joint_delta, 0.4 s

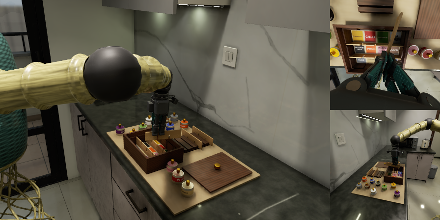R joints 108 35 66 107 104 74 -115, 702 -80 148, -5 0 -100, 2 -100 0, 3. Torso joints 716. Base. Camera 458 -1013 656, 26 88 -39, 96 -27 3

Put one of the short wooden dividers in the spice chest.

R498528498536489509366497 B500500500
